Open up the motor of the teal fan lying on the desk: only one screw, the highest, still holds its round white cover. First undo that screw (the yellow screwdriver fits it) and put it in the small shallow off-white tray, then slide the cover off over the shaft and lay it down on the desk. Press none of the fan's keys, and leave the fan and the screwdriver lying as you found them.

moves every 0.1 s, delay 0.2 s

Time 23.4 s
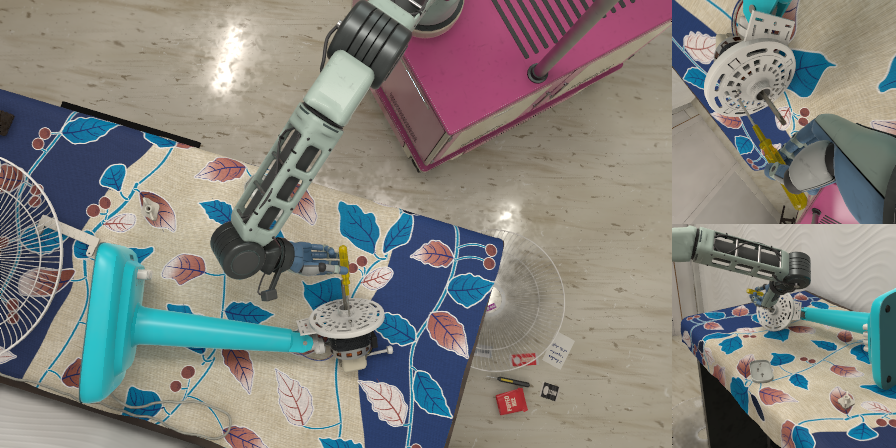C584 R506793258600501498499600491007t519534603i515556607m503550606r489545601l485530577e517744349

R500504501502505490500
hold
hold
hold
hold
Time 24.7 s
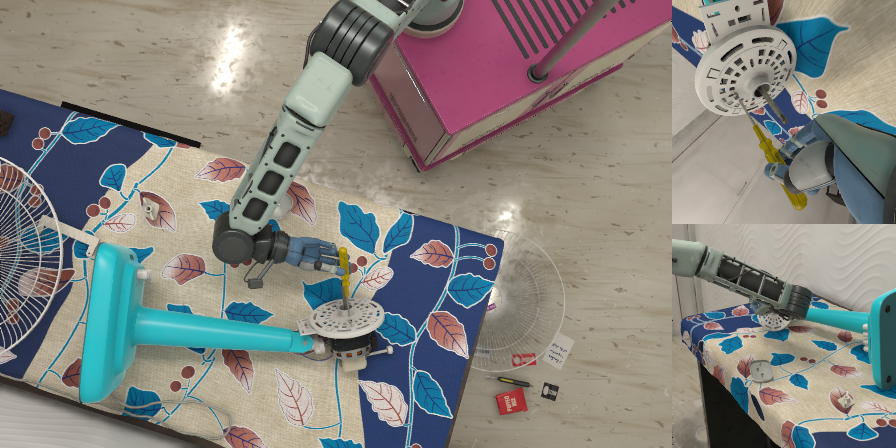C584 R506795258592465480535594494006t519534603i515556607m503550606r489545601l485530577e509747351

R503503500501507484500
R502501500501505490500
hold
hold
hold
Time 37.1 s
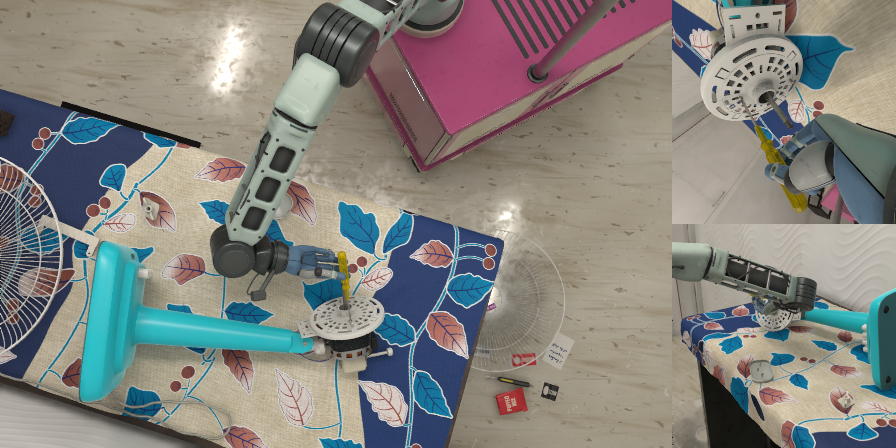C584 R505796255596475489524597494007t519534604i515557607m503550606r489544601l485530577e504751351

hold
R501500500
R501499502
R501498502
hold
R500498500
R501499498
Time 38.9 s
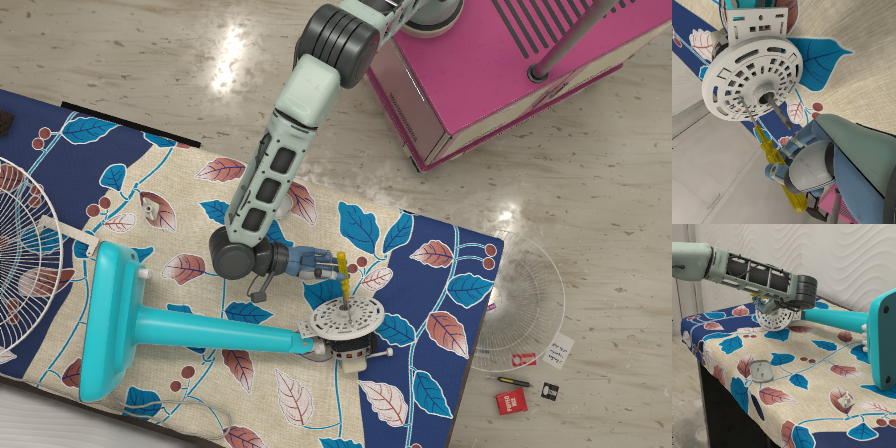C584 R505796255597479492521598494007t519534603i515557607m503550606r489544601l485528570e504751351

R503495498497491520500
R504495498497489524500
R505495497497488525500
R505495497497488526500
R504495498497489525500
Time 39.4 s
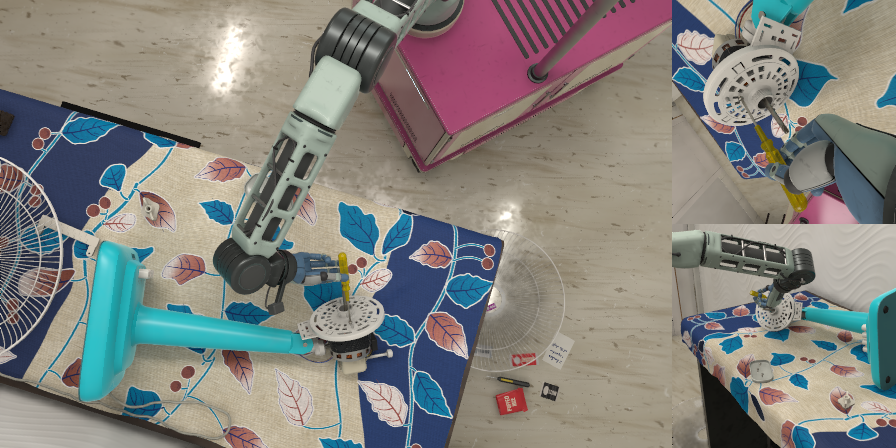C584 R506796255599514507487599490007t519534603i515557607m503550606r489544601l485528570e511749348

R505495498497489525500
R506496499497489525500
R506497499497489525500e533486500
R506496499497488526500
R506497499497488525500
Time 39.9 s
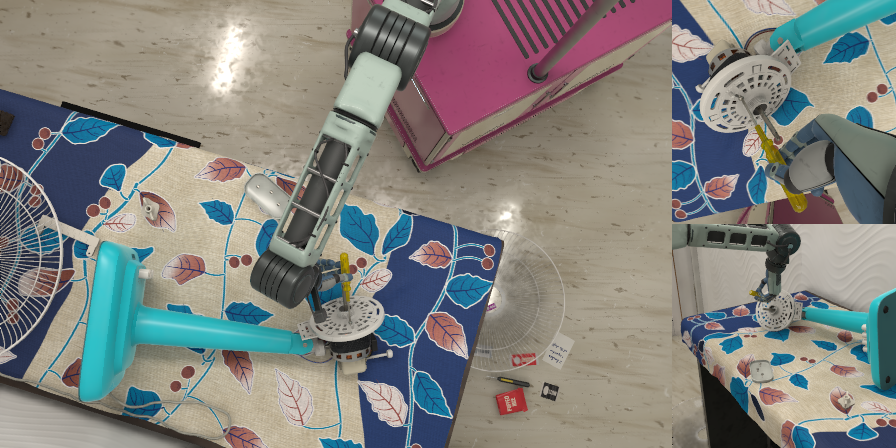C584 R507796254579556524448582477007t519535603i515558607m503550606r489544601l485528570e525743347

R505498500498491519500
R504498500498494513500
R503498500499497508500
hold
hold
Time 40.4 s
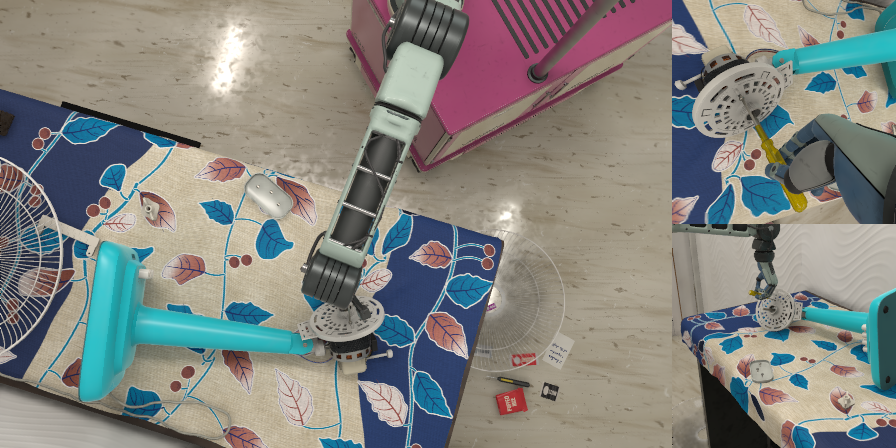C584 R508796254551580531428560464007t519535603i515558607m503550606r489544601l485528570e539736349

R501499500499499500500
hold
hold
R503498499499498505500
R504498499499496509500
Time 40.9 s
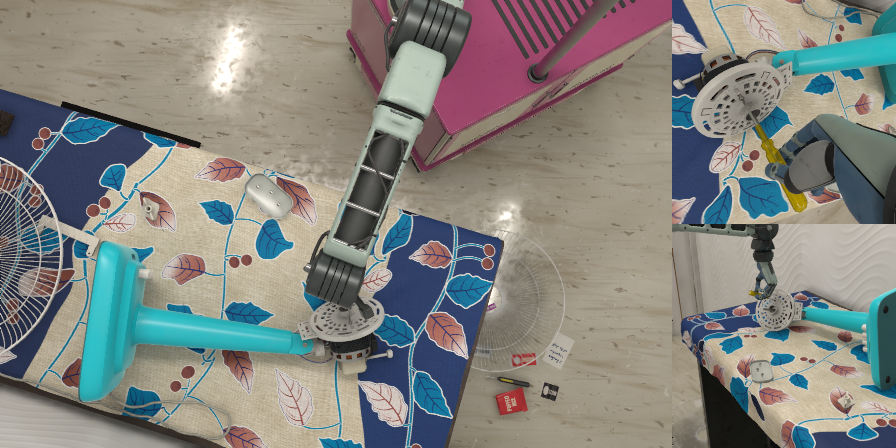C584 R508796255550581531428559464007t519535603i515558607m503550606r489544601l485528570e539735349

R505498499498494513500
R505499500498493516500
R506499500498491520500
R506499500497489522500
R506500501497489522500
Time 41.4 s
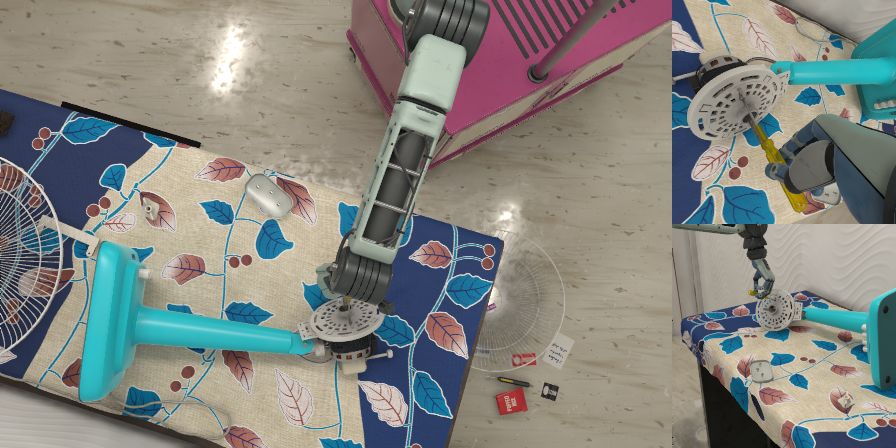C584 R509796254528590533420541456007t519535603i515558607m503550606r489544601l485528570e546733352

R506500501497489523500
R506501501497489523500
R506501501497489523500
R505502501497489524500
R504502501497489524500
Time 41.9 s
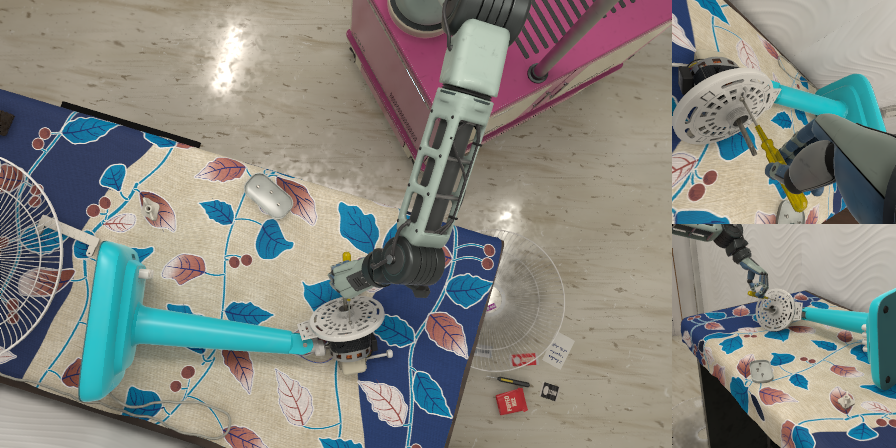C584 R509797255483594529421505439007t519535603i515558607m503550606r489544601l485528570e561727358

R505502501497489523500
R504503502497490522500
R504504502497489523500
R503504502497489523500
R503503502498490523500
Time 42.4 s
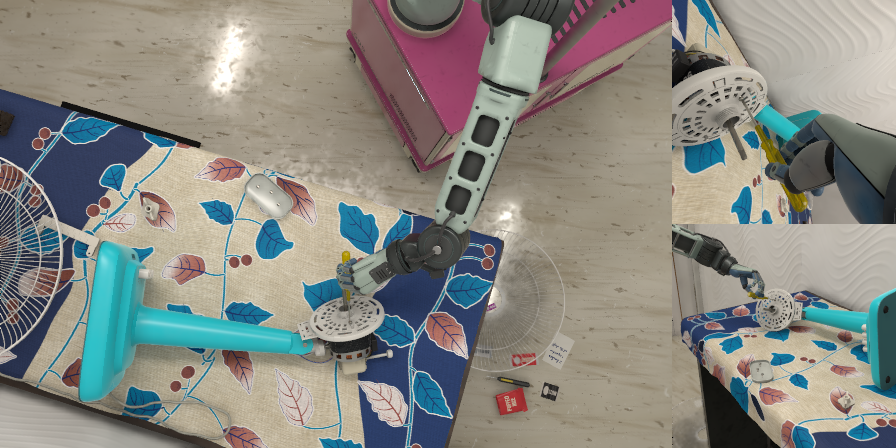C584 R509798255441579517440470426007t519535603i515558607m503550606r489544601l485528570e577726361

R502503502498490523500
R501503502497489523500
R501504502497489523500
R500504502498490523500
R500503502498490522500
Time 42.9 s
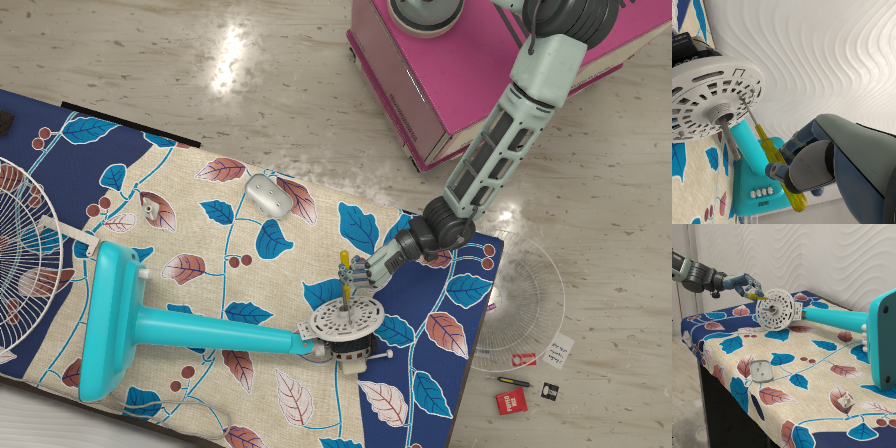C584 R509799255414551500469449420007t519535603i515558607m503550606r489544601l485528570e595734359

R500502501498491518500e514519487
R500501501498494513500e510516489
R500500501499497507500e505509494
hold
R501499500
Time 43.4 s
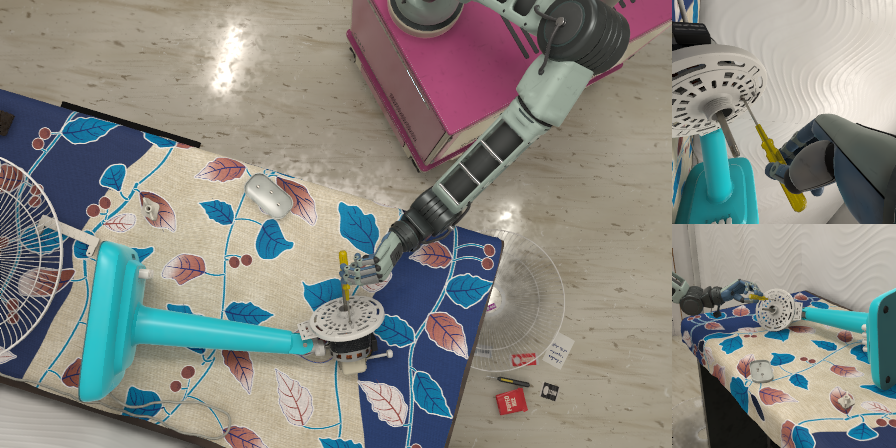C584 R508800255403517484503440420007t519535603i515558608m503550606r489544601l485528570e604743353

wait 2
R500498503
R500497505500500499500
R500493504503503492500
R500491502506507484500
R500490501506511475500
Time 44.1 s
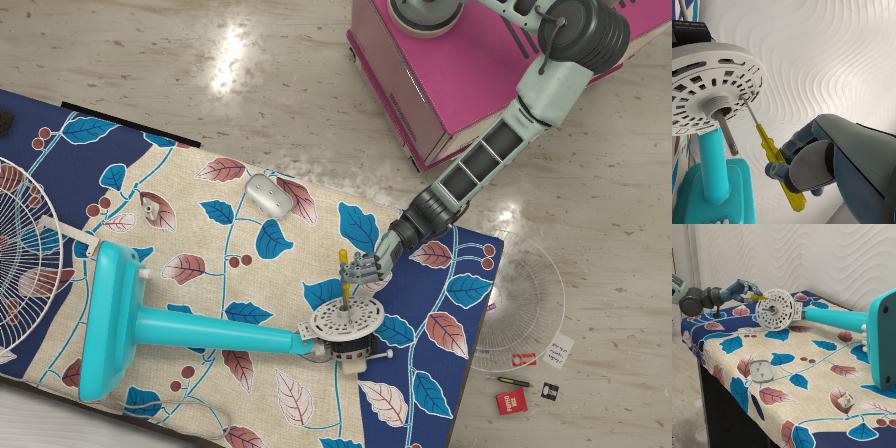C584 R508799256403517483504440420006t519535603i515558608m503550606r489544601l485528570e605743353

R500492499505514469500e460467520
R499493498504515466500e439465517
R498492499503515465500e439474511
R498492498503516464500
R497494498504516464500
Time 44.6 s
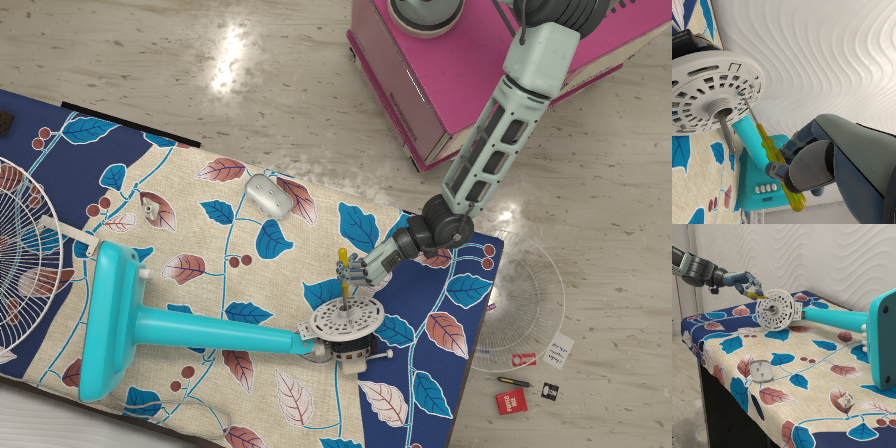C584 R508797257421561507460458418006t520536603i515558608m503550606r489544601l485528570e587728363

R496495499504515464500
R495496500504516465500
R494497500504517464500
R494499500504516464500
R494499501504516464500
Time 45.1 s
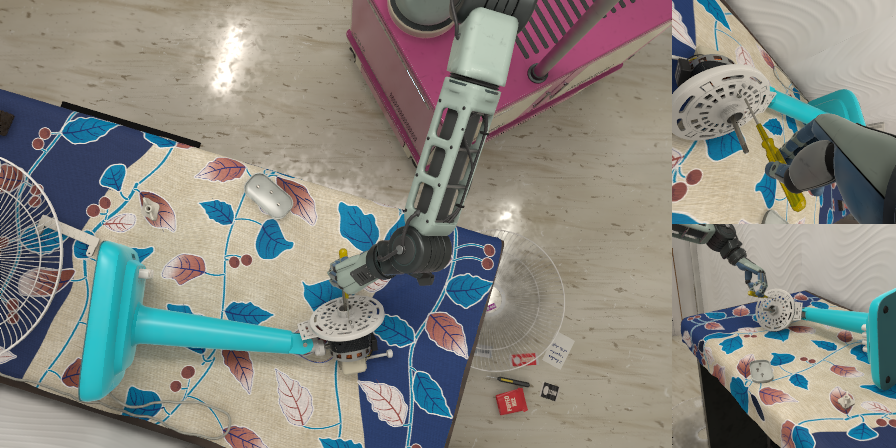C584 R508796257481594529424505435006t520536603i515558608m503550606r489544601l485528570e561725361

R494500501505517464500
R494501502505517464500
R494503502504517464500
R494504502504517464500
R495505503505517464500
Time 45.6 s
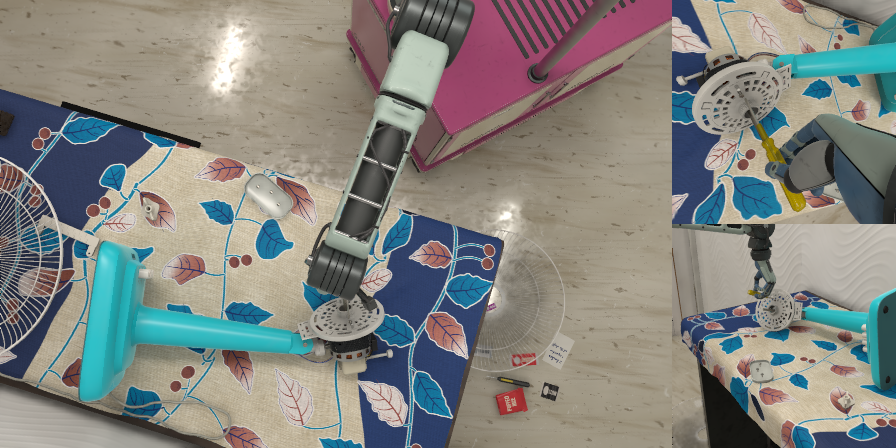C584 R508795256546583532428556458006t520536603i515558608m503550606r489544601l485528570e538734352

R495505503505517463500
R496506503505516464500
R497507504505516464500
R498507504505516465500
R499507503505514471500
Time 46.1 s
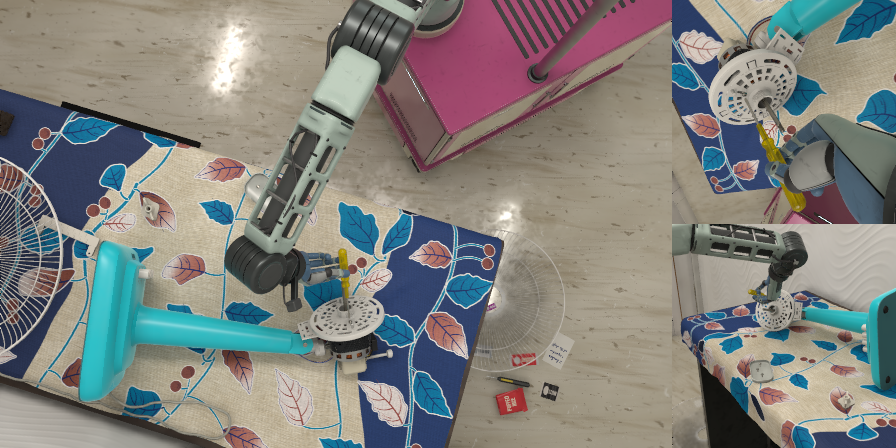C584 R506794257596525512478596481006t520536603i515558608m503550606r489544601l485528570e516744350

R500507502505511476500
R501505502503508483500
R500504501502505490500
R501501501501502495500
hold
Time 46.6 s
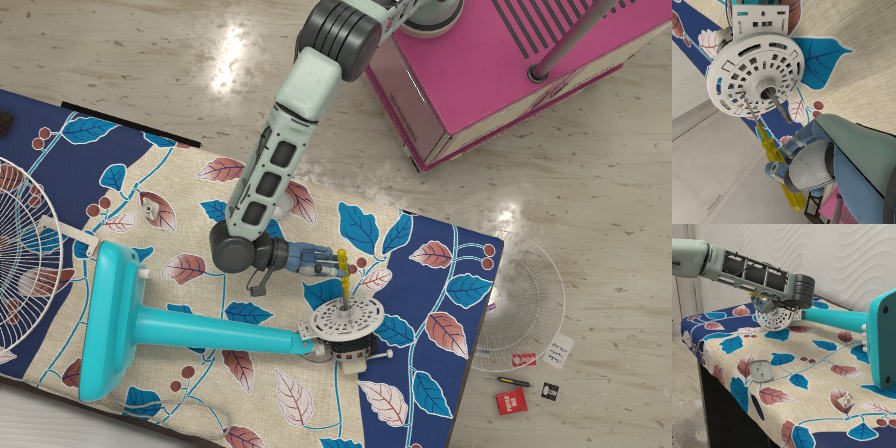C584 R505795257596475490524596488006t520536603i515558608m503550606r489544601l485528570e504748353

hold
hold
R500501501501504491500e497502500
R501503502502509482500
R501504502503510478500
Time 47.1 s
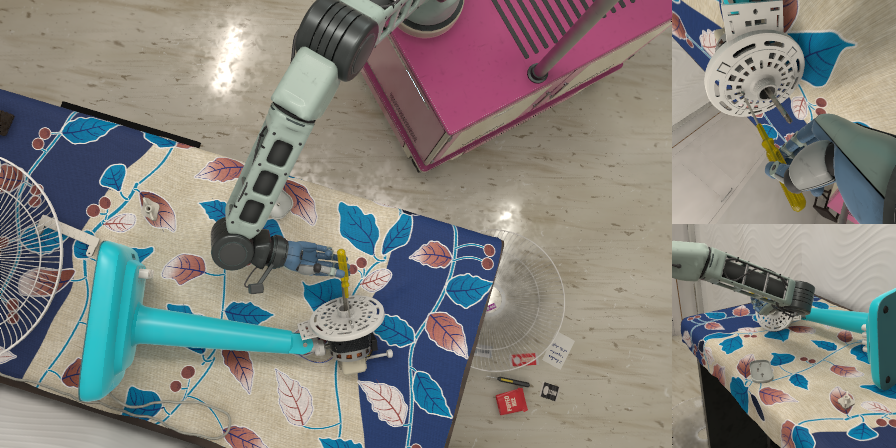C584 R505796257595471488528595489006t520536603i515558608m503550606r489544601l485528570e503749353

R501503502502509479500
R500502501501506487500
R501500501
R501499501
hold
